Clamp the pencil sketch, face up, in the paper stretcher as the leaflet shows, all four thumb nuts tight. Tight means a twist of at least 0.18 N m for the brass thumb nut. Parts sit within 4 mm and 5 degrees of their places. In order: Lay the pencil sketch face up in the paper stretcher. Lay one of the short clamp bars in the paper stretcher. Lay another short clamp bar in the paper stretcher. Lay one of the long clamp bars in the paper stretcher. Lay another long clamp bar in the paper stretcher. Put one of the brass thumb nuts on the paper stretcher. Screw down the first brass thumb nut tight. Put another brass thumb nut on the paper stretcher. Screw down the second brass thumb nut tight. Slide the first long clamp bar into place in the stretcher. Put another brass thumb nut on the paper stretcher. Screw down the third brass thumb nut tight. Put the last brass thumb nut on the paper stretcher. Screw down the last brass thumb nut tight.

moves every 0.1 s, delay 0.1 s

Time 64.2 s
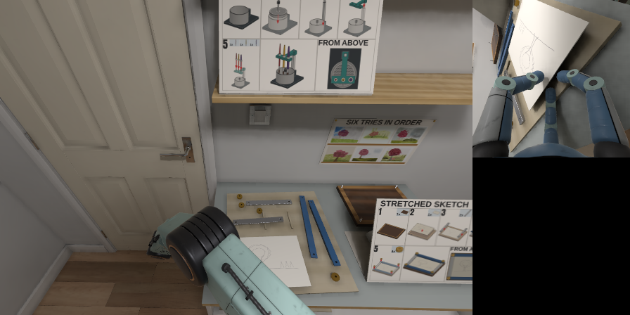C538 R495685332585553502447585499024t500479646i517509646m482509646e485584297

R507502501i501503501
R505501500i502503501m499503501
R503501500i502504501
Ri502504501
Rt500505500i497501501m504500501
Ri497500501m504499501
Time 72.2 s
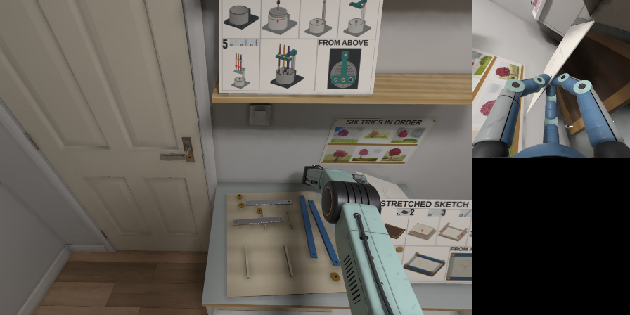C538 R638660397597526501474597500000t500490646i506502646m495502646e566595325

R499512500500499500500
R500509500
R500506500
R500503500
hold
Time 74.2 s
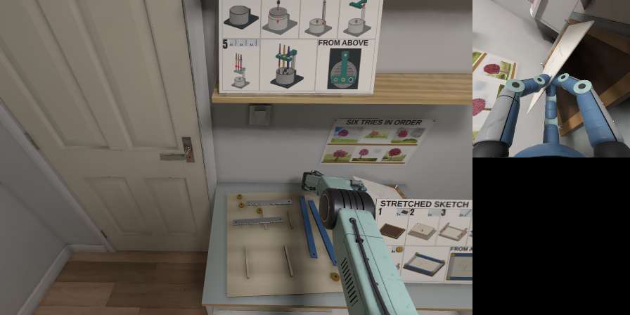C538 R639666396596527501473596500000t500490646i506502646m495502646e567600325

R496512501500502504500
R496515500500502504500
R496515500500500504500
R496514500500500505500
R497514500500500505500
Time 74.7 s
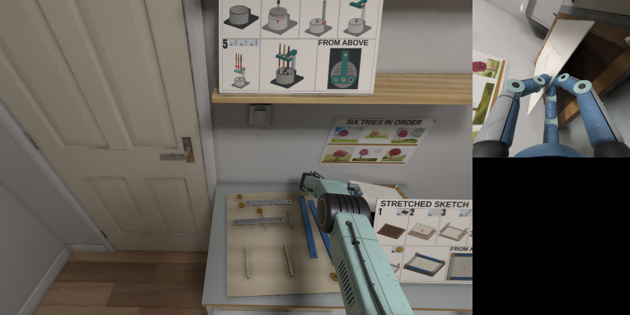C538 R637673397594533499467594500000t500490646i506502646m495502646e566605325

R498512500500500504500
R499508500500500503500
R499505500
Rm519489486
hold
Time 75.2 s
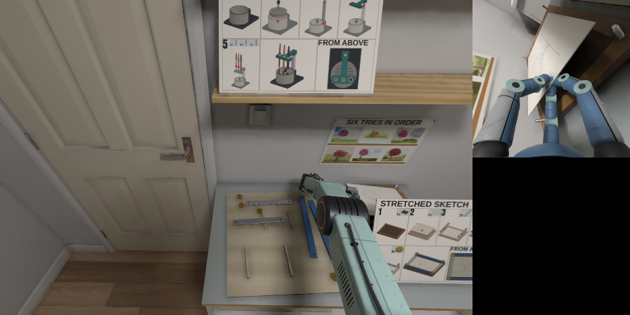C538 R636678397592538499462592500000t500490646i506503646m495503646e566607325

hold
R500501500500500502500
R500502500500500503500
R499504500500500505500
R499507500500500507500
R499507500500500507500
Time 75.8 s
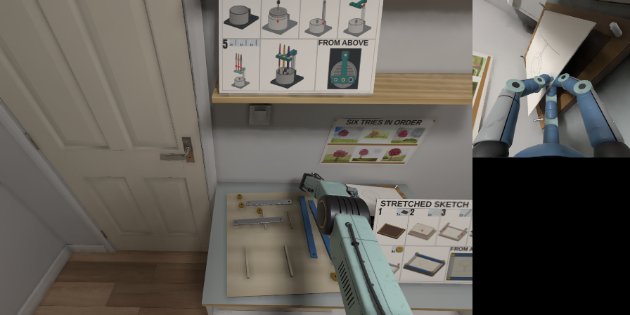C538 R635679397591542499458591500000t500490646i506503646m495503646e567606325

R499506500500500507500i482490487
R499505500500500506500
R500504500500500504500
R500502500500500503500t500510495i487492491m514492490
R500499500500500503500t500502498i498498497m502498496
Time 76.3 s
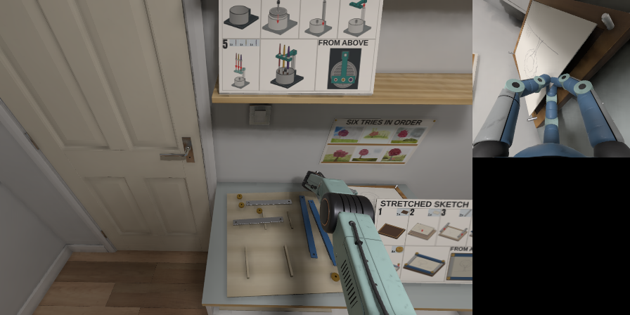C538 R635683397586551499449586501000t500491646i506504646m495504647e568604325

R500498500500500504500t500497501i505502500m494502500
R501498500500500505500t500494501i507503500m492503500
R501498500500500505500t500493501i507503500m492503500
R501498500500500506500t500492500i507503500m492503500
R501498500500499506500t500495500m494503500
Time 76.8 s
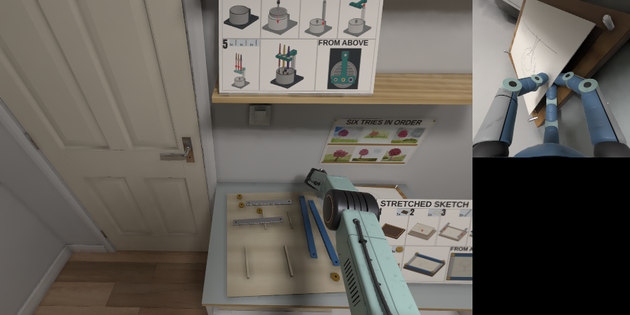C538 R635682397581558499442581500014t500484647i513507646m488507646e570599324

R502498500500499506500t500495500i506503500m494503500
R502499500500500507500
R502498500499500508500t500496500i505503500m495503500
R502498500499500508500t500497500
R502498500500500508500t500495500i505503500m495503500
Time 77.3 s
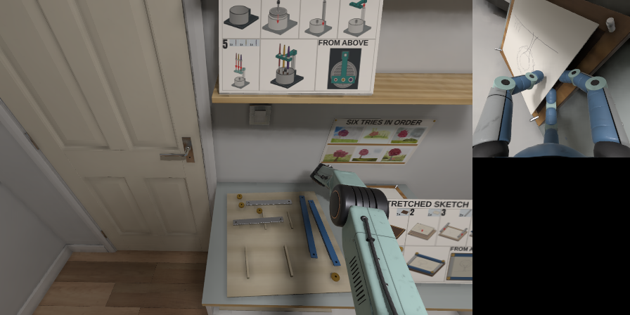C538 R635682397574567500433574500028t500478646i519511646m481511646e572596324

R502499499500500509500
R502499500500500509500t500494500i505503500m496503500
R502498500500500509500t500496500m496502500
R503499500500500510500t500495500i505503501m494504501
R503499500500500510500
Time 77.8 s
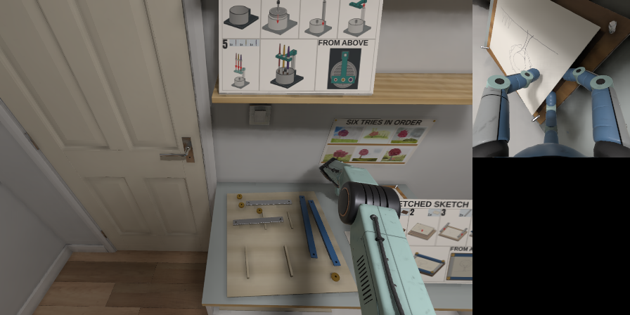C538 R636681396561579499421561500043t500470646i525515646m474515646e577592322

R502500500500500509500m497502500
R500500500500500506500t500499500i502501500
R497500500m499501500
R496500500
R496501500
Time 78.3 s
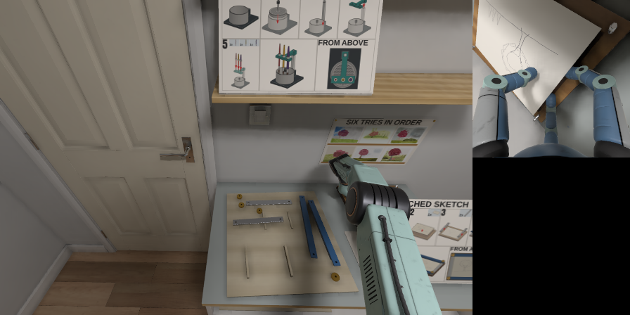C538 R636681397552585500415552500049t500467647i528515646m471516646e579591321

R496501500i501502500
R496501500
R496501500i501503501m500503501
R496501500
R496501500
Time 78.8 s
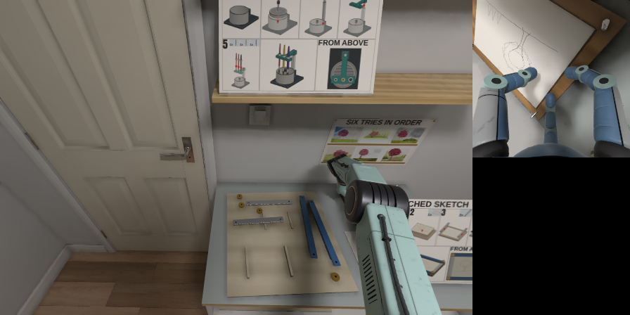C538 R634681397552585500415552500049t500467647i529515646m471515646e578590322

R497501500i501504501m499504501
R498501500
hold
hold
hold
R498496500m499504500
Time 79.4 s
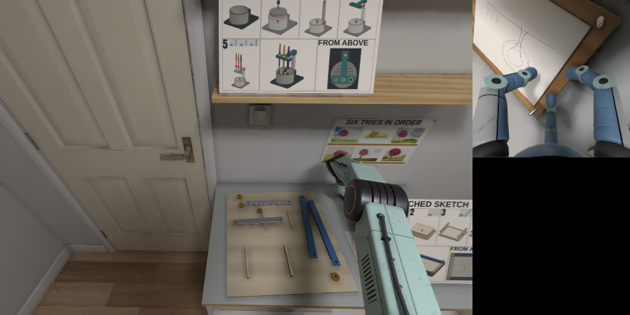C538 R633681397552585500415552500049t500467647i529516647m472516647e577590322

R495488500500500499500t500494500i506507500m494507500
R493475500500500496500t500482500i516510499m484509499
R491466500500500494500t500471500i524513499m475512499
R492467500500500494500t500464500i530515500m470515500
R495475499500501494500t500470500i528515500m472515500
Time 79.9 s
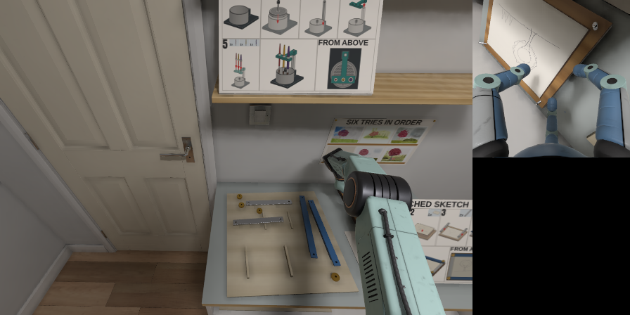C538 R630671397556583500417556500083t500451647i542526647m458526647e574581321

R497486500t500481500i519510499m481511499
hold
Rt500495499
Rm499500500
Rt500499499i501500500
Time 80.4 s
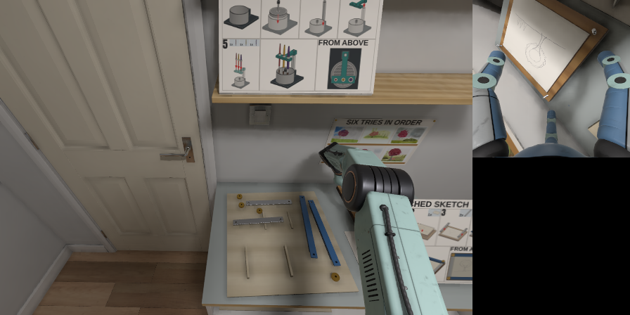C538 R629664397561579500421561501142t500419647i570541646m430541646e572577320

hold
hold
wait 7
R494499500502503501500t500505500i494497500m505497500
R485499501505506503500t500513500i489494500m511494500
R472498502509512506500t500513500i490494500m510494500
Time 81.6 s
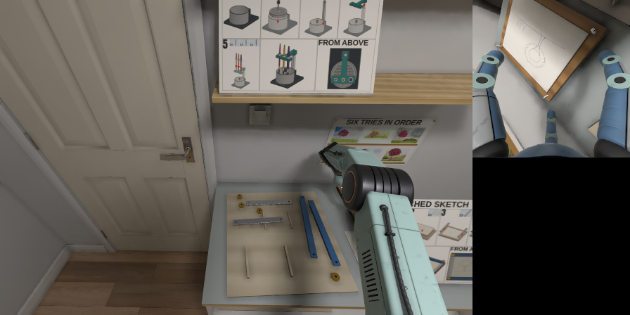C538 R628664397560580499420560503142t500419646i570540647m430540647e571577320

R462497503512518509500t500510500i490494500m510494500
R454498504513521511500t500506500i490494500m510494500
R450499504514523512500t500504500i490494500m510494500
R448501504513525512500t500504500i490494500m510494500
R447502504512526513500t500506500i490494500m510494500
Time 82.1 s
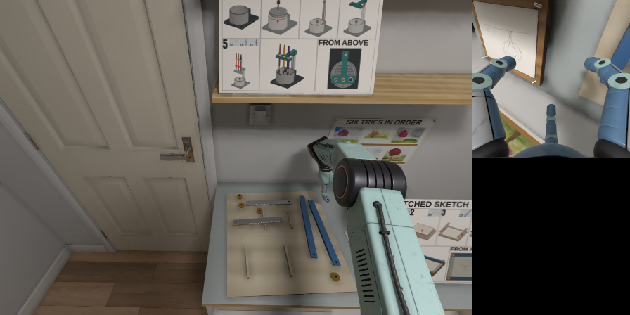C538 R606663399547588500420543542108t500435647i553530647m447531647e565572320

R446503504511526513500t500508500i490494500m510494500
R446504503510526513500t500509500i490494498m510494498
R446505503508526513500t500509500i490494494m510494494
R444506503507526514500t500509500i489494490m510494490
R444508503505526514500t500509500i489494488m511494488
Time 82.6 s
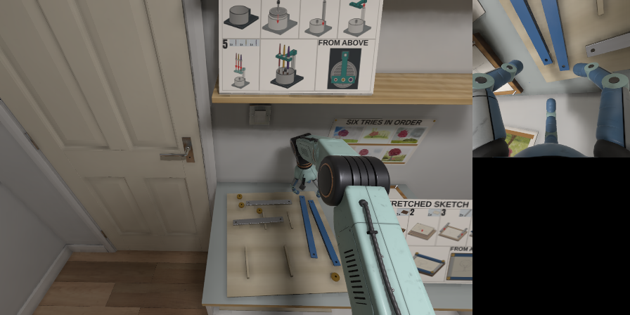C538 R573666401524597501449512585074t500448647i536520643m464520643e554570321

R445509502504527513500t500512495i496498494m504498494
R448510501503525512500t500512491i497498495m504498495
R453509501502522511500t500512488i498499498m502499498
R466507500500517509500t500509495i497499498m503498498
R479505500500510506500t500505502i493496497m507496497
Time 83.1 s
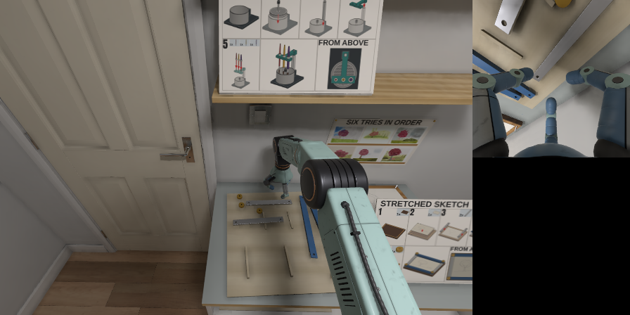C538 R545670402504600500491500600048t500466636i527515633m473516633e547574322

R491502501500505503500t500498502i499500500m501500500
Rt500500495i501501500m499501500
R500500500t500501495i501500500m499500500
Rt500504497i495497498m505497498
Rt500501499i501500500m499500500
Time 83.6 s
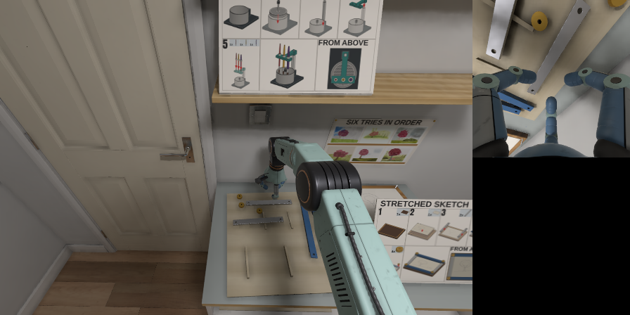C538 R541671402500600500498500600044t500468634i525515632m475515632e546575322

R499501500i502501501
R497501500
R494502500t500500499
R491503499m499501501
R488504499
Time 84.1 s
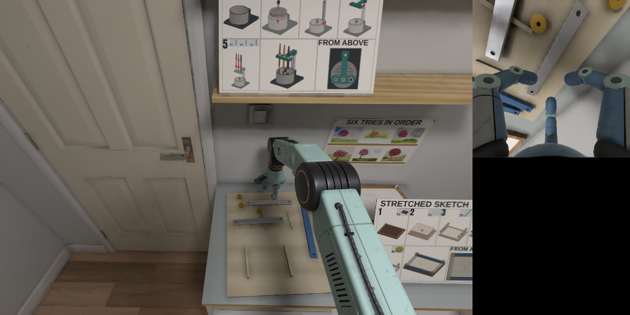C538 R540672402500600500498500600044t500469633i526515632m474515632e546575322

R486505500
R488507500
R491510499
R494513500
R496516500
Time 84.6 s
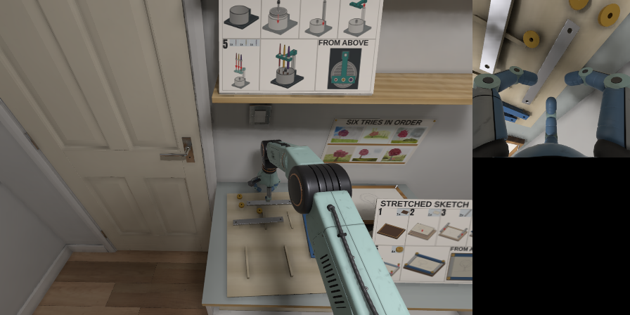C538 R534675402500600500498500600044t500470632i526515632m474515633e543577323

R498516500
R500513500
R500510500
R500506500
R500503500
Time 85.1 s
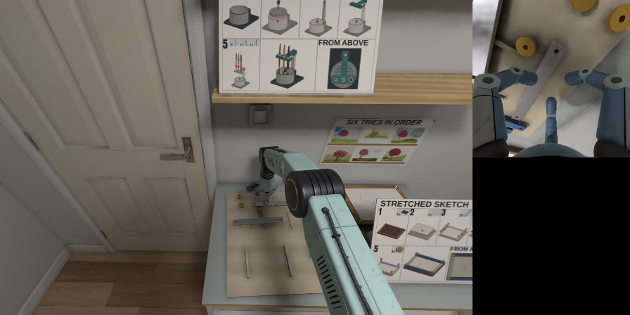C538 R533682402500600500498500600044t500470632i526515632m474515633e542582324

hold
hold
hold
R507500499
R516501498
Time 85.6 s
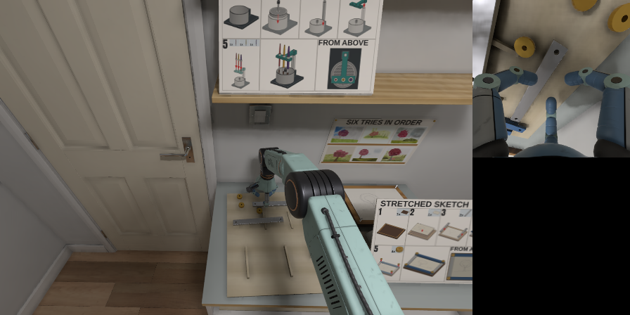C538 R534683402500600500498500600044t500470632i526515632m474515633e543582324

R526502498
R532504497
R527508497
R518511498
R508512499
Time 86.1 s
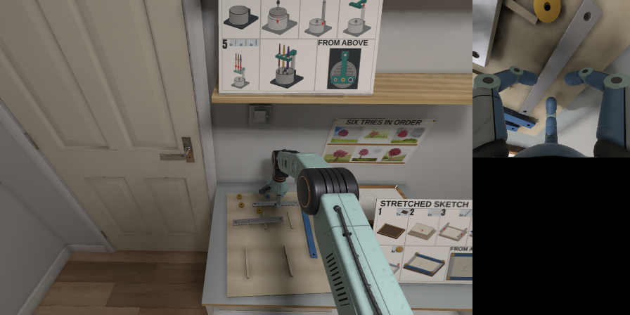C538 R546686400500600500498500600044t500470632i526515632m474515633e548581324

R503511500
R500508500501500500500
R500505500
hold
hold
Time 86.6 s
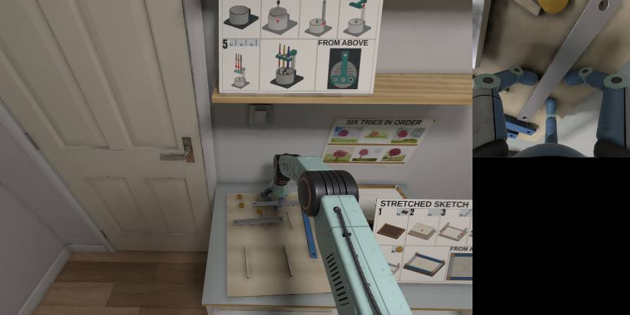C538 R548690400500600501498499600044t500470632i526515632m474515632e550583325

Rt500507500i495497500m505497500
Rt500510500i491495500m510494500
Rt500502499i498499499m502499499
Rt500502498i496498497m504498497
Rt500505497i494495495m506496495
Rt500507497i493495495m507495495
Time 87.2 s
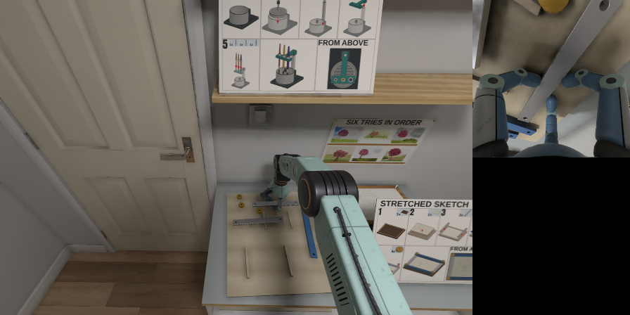C538 R548690400500600500498500600034t500475631i521513631m479513632e550584325

Rt500508498i493495497m507495497
Rt500509497i495494498m504494498
R500501500
hold
Ri498493498m502493498
R500501500
R500497500
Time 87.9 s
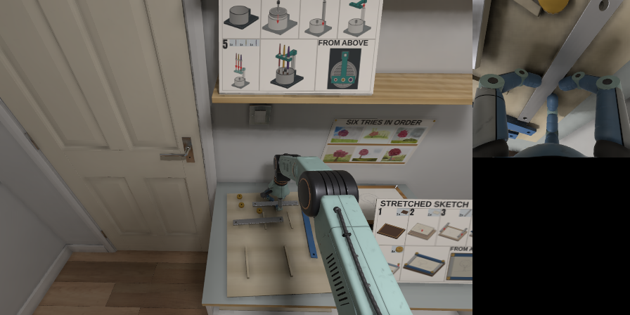C538 R548690400500600501498499600026t500476632i516512630m484512630e550583325

R500491500
R500482500
R500475500
R500472499t500509495i499492497m501492498
R500472500
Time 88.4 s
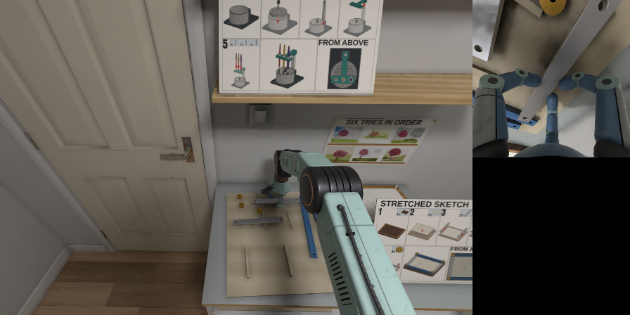C538 R548683400500600501498499600026t500476632i516512631m484512630e550578323

R500478500
R500487500
R500494500
R500498500i500492498m500492498
hold
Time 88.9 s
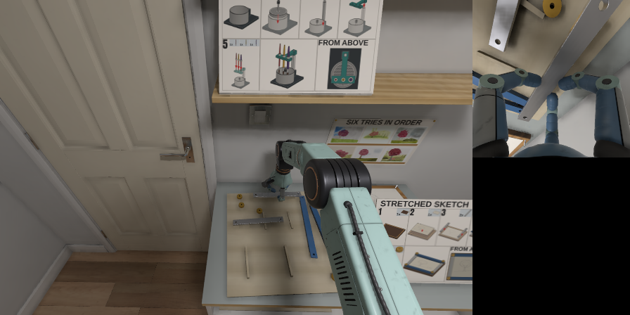C538 R548674400500600501498499600026t500476632i516511631m484511631e550572322

hold
hold
Rt500509496i495495496m505495496 B500498500
B500494500
B500490500
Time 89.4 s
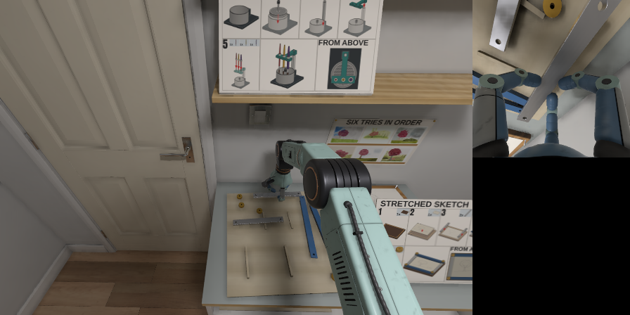C538 R548673400500600500498500600026t500476632i516511631m484511631e550572322

B500486500
B500481500
B500477500
B500475500
B500472500
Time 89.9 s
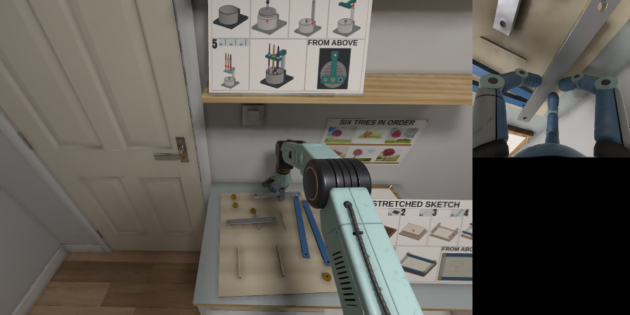C538 R548674400500600500498500600024t500476633i514512630m486512630e551572321

B500469500
B500467500
B500465500
B500464500
B499463499
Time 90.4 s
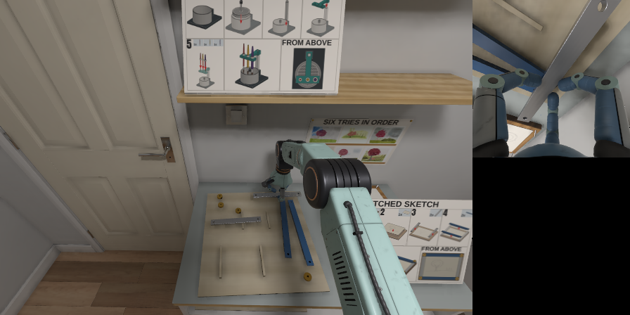C538 R548674400500600500498500600024t500476633i514512630m486512630e550572322

B499462499
B500462500
B500462500
B500463500
B500465500
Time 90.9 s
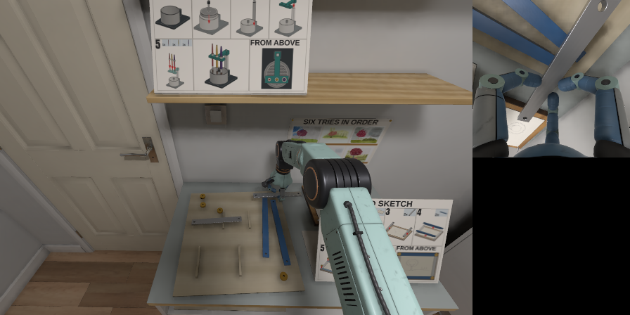C538 R548674400500600500498500600024t500476633i514512630m486512630e550572321

B500467500
B500470500
B500472500
B500475500
B500479500
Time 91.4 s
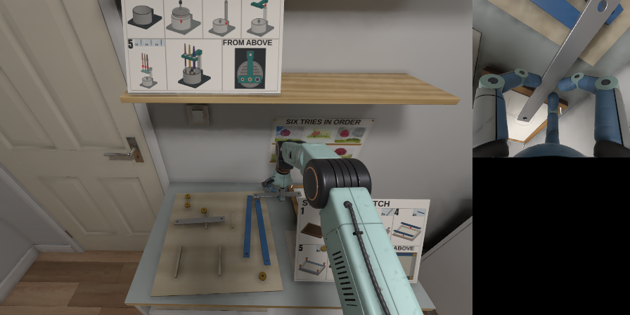C538 R548674400500600500498500600024t500476633i514512630m486512630e551572321

B500483500
B500486500
B500490500
B500494500
hold
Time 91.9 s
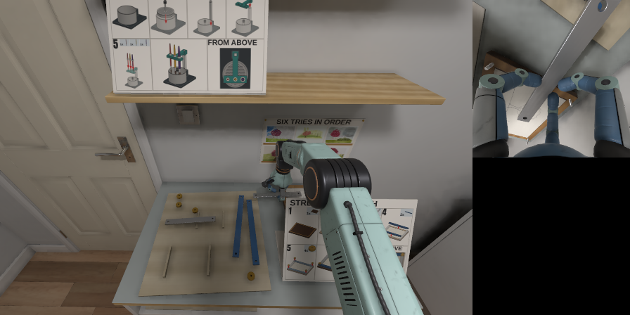C538 R547674400500600500498500600024t500476633i514512630m486512630e550572322

hold
R500500500500502500500
R502500500500506500500
R504500499500511500500
R505500499499516500500
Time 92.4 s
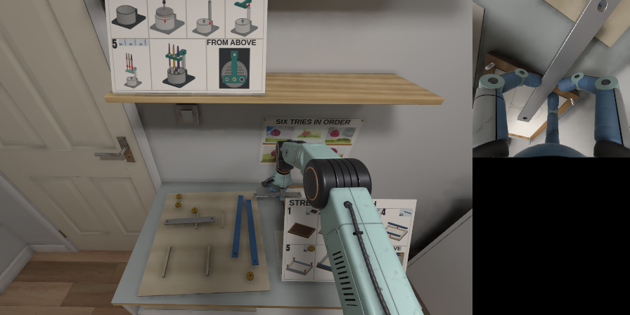C538 R548674400500600500504500600024t500476633i514512630m486512630e550572321

R506500499499522500500
R507500498500526500500
R508499498501527500500
R508500498500527500500
R508500499500527500500
